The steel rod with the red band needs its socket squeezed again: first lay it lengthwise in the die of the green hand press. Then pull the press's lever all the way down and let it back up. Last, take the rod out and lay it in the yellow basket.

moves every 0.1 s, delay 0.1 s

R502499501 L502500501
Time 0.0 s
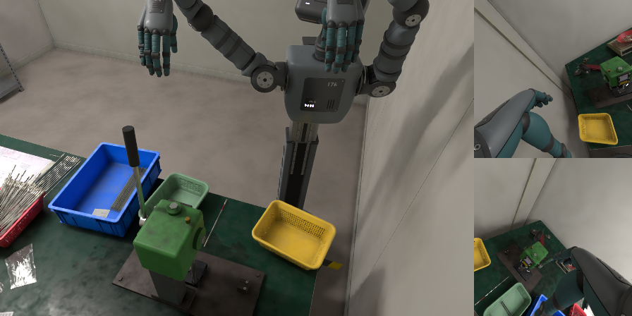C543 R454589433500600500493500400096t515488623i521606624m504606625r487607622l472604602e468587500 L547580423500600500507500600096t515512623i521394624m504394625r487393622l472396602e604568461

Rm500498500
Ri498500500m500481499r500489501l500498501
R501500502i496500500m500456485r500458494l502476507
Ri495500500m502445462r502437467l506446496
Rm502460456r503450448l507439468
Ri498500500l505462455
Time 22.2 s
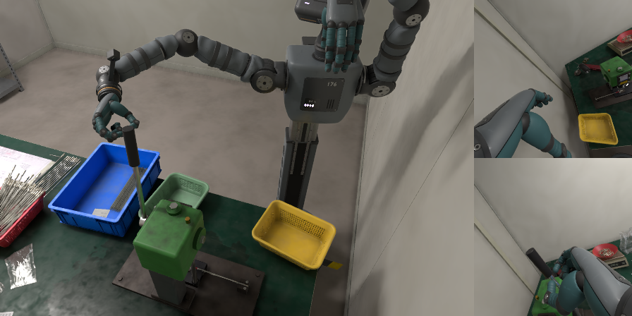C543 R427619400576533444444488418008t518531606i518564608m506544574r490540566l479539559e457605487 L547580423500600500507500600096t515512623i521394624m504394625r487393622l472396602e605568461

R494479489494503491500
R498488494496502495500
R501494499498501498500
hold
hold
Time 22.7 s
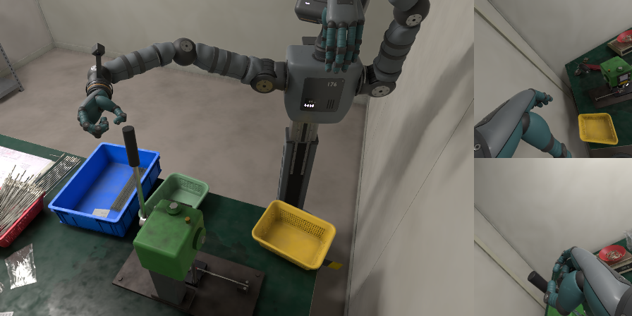C543 R425613397577522440441488420008t518531606i518564608m506544574r490540566l479539559e456607483 L547580423500600500507500600096t515512623i521394624m504394625r487393622l472396602e605568461

hold
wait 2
R504500502
hold
hold
R503499502
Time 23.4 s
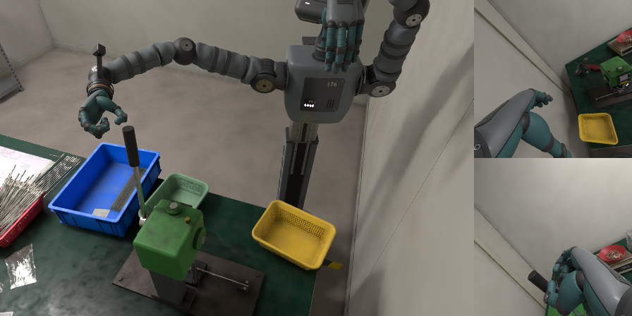C543 R425613397577522440441488420008t518531606i518564608m506544574r490540566l479539559e456607484 L547580423500600500507500600096t515512623i521394624m504394625r487393622l472396602e605568461

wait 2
Rt500497505i499503505m500500504r500500501
Rt500486514i499517515m499504521r500499514l501498505
Rt500471517i501532516m498525542r498511539l501500525
Rt499465511i503535509m498548543r497541553l497523546
Rt499472503i503521502m499556527r496567538l492558538
Rt498485499i503507500m500533510r499550516l492562516
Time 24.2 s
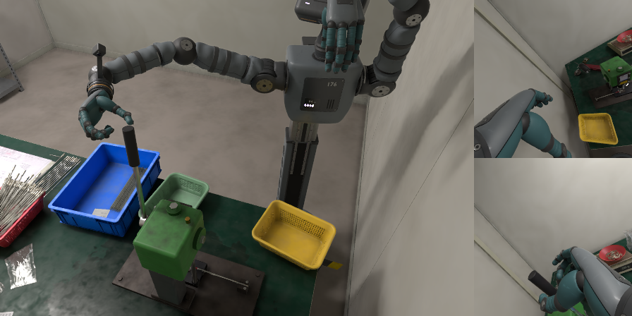C543 R425613397577522440441488420076t517498624i519601625m504577622r488563617l478549599e456607484 L547580423500600500507500600096t515512623i521394624m504394625r487393622l472396602e605568461

Rt498494499i502503499m500517500r501528500l497537498
Rm500507499r501509498l500513495
Rm500506499l500506497
R503499502t500501500i500499500m500498500r500500499l500498501
R509500498t500507501i500494500m500490500r500493500l500491504
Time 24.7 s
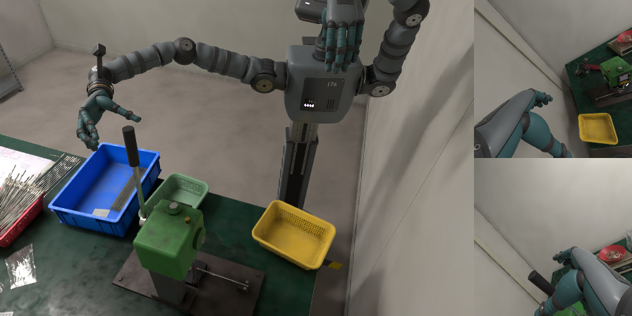C543 R425613397577522440441488420096t515488623i521602625m504606625r488606622l472601604e456607484 L547580423500600500507500600096t515512623i521394624m504394625r487393622l472396602e605568461

R516503494t500512501i500491500m500487500r500488500
R520504490t500515501i500492499m500487500r500488500l500489503
R522505488t500513500i500491499m500488500r500488500l500490501
R523505488t500513500i500489500m500488500r500488500l500495500
R523505488t500502500i500499500m500499500r500493500l500501500
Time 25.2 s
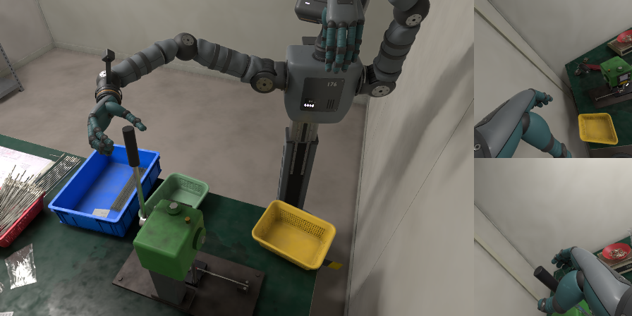C543 R434616391577522440441488420067t515506624i521588625m504587625r488589622l473583610e457604487 L547580423500600500507500600096t515512623i521394624m504394625r487393622l472396602e605568461

R523505489t500506500i500498500m500499500r500494500l500499500
R523504492t500503500i500496500m500496500r500497500
R519503501499499500500t500504500i500495500m500495500r500496500
R514503511498498501500t500503500i500495500m500496500r500498500
R511505521494495503500t500504500i500499500m499500500
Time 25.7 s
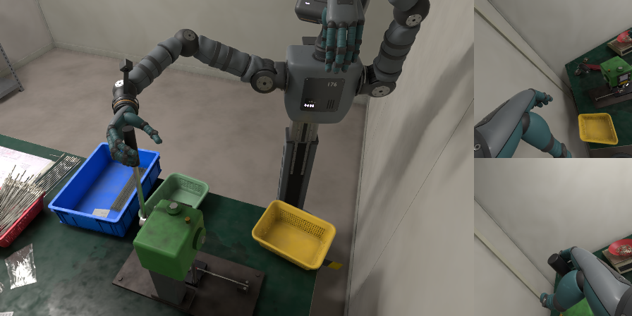C543 R444618387577522440442487420054t515512624i521582625m504580625r488581622l473583609e457603491 L547580423500600500507500600096t515512623i521394624m504394625r487393622l472396602e605568461

R512506528490492505500t500508500i500497500m500499500r500496500l500499500
R513509532488490506500t500508499i500497500
R514511533487490506500t500498500i500498500r500501500l500497500
R514513533487490507500
R513515532487489508500i501500500l500497501
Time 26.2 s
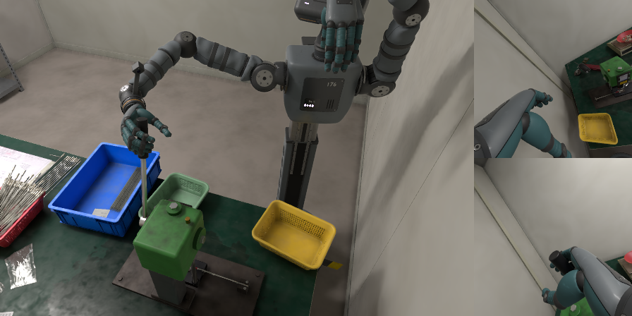C543 R450623403584518448457465417046t515518624i521579625m504579625r488578622l473584609e455610501 L546580423500600500507500600096t515512623i521394624m504394625r487393622l472396602e605568461

R512517531487489509500l500497501 L502500501
R511519530488490509500
R511521529488490510500l500497500
R511523528488490510500l500497500
R510525526489490511500l500497500
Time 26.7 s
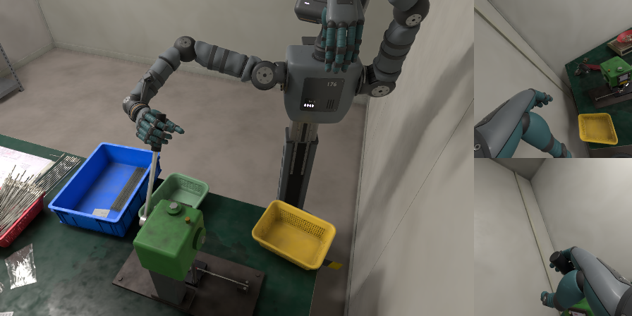C543 R455634420589523460481439423050t515515624i522579625m504579625r488580622l472582609e454615502 L547580423500600500507500600096t515512623i521394624m504394625r487393622l472396602e605568461

R508526525489491511500
R507528523489491511500i499500500
R507529521489492512500
R507530520489492513500l501498501
R506531518489493513500
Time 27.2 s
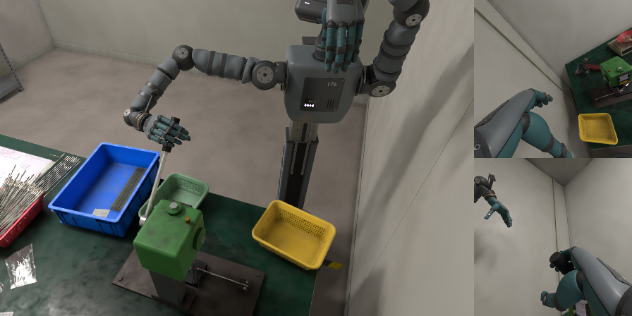C543 R458650432588534468508422438050t515514624i521579625m504579625r488580622l472581609e452622499 L547580423500600500507500600096t515512623i521394624m504394625r487393622l472396602e605568461

R505532516489494513500
R504533515490494514500
R503534513490494514500
R503534510490495514500
R502534508490496515500
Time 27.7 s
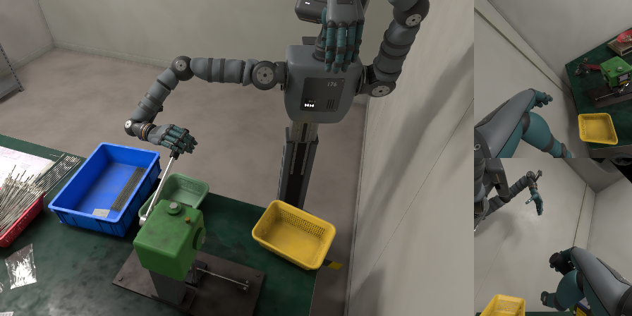C543 R459667440582548469532416456050t515514624i521579625m504579625r488580622l473581610e451628495 L547580423500600500507500600096t515512623i521394624m504394625r487393622l472396602e605568461

R501535507490497515500l500499500
R500535504490497515500
R500535502490498515500
R499535500490499516500
R498535499490499516500
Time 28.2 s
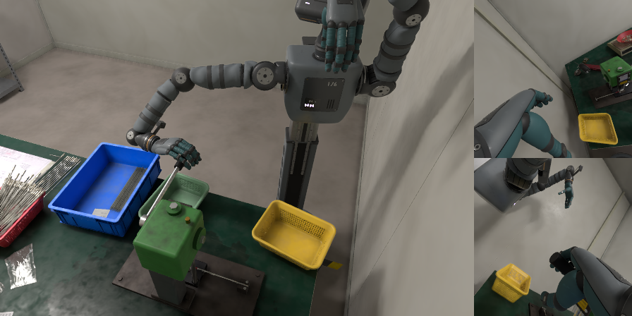C543 R458689442566564461560424476050t515514624i521579625m504579625r488580622l472582609e451637490 L547580423500600500507500600096t515512623i521394624m504394625r487393622l472396602e604568461

R497531497491500514500
R498524497493500511500
R499517497495501508500
R499512498497501506500
R499510498498501504500
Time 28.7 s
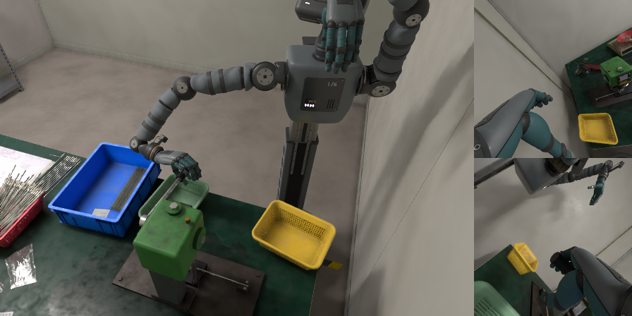C543 R456703440552570452575435486050t515514624i521579625m504579625r488580622l472582609e452642488 L547580423500600500507500600096t515512623i521394624m504394625r487393622l472396602e604568461

R500509498498501504500
R500508498497500504500
R499508499498500503500
R500507499500501502500i501498500l501497500
R500507500
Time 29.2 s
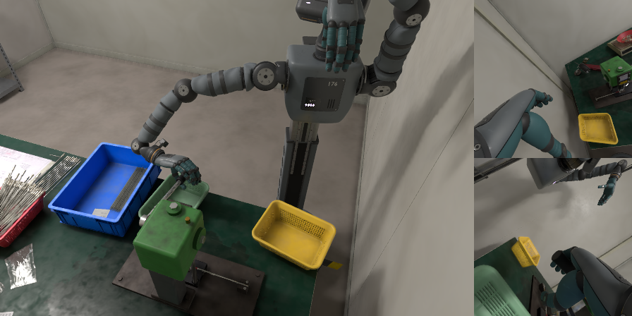C543 R455706438546571447579440490051t515514624i520582625m504579625r488580622l472583609e452644487 L547580424500600500507500600096t515512623i521394624m504394625r487393622l472396602e604568461

Ri501496500
Ri501495500
Ri500494500l500496501
R501501502502500498500
R503494503504499495500i500493501
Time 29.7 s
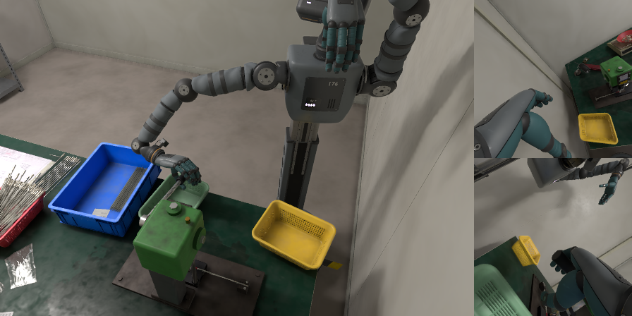C543 R455706439546572448580440489051t515514624i521582625m504579625r488580622l473583609e452644487 L547580424500600500507500600096t515512623i521394624m504394625r487393622l472396602e604568460

R504483505506499490500
R505472507508500486500
R506465507509500485500i500499500
R505462506510500484500
R504461504510501483500i500501500
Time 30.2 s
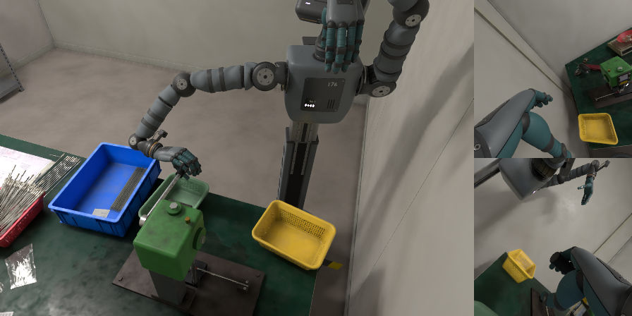C543 R458694441561568458566428480048t515514624i521576626m504579625r488580622l473581609e452639489 L547580423500600500507500600096t515512623i521394624m504394625r487393622l472396602e604568461

R503462502510502483500
R503462500510502484500i500502499
R502462498510503484500l499499500
R501462496511504483500i500502500
R501462494511505484500
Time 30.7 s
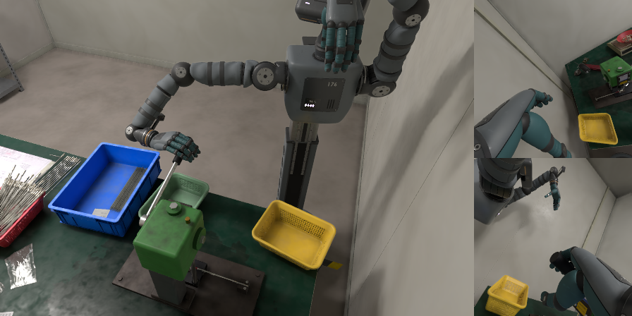C543 R459672441579553468540417460049t515514624i521578625m504579625r488580622l473581609e451630494 L547580423500600500507500600096t515512623i521394624m504394625r487393622l472396602e604568461

R500463492511505485500
R499463490511506484500
R499464487511506485500
R498465486511507486500l499499500
R497467484511508486500
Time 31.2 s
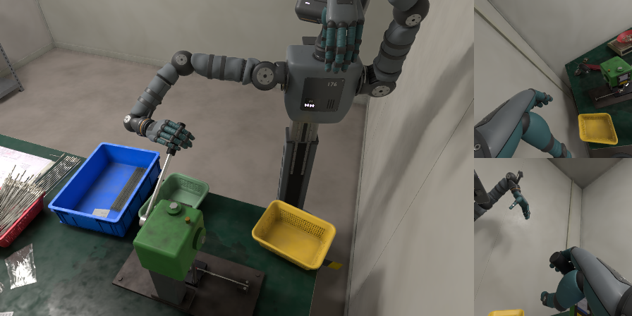C543 R459654435587539470516420442050t515514624i521579626m504579625r488580622l472581609e452624497 L547580423500600500507500600096t515512623i521394624m504394625r487393622l472396602e604568461

R497468483511508486500e502492508
R496469481511508487500
R495470479512509487500l500499501
R495472478512509488500
R494474477512510488500l500499501
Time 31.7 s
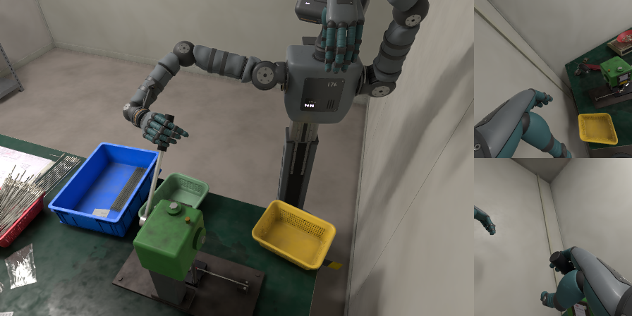C543 R456636422589524462486436424050t515514624i521579626m504579625r488580622l472582610e454616501 L547580423500600500507500600096t515512623i521394624m504394625r487393622l472396602e604568461

R493476475512510489500l500499500
R493477474513510490500
R493479473513510490500l501500500
R493480472513511491500l500499500
R492482470513511492500
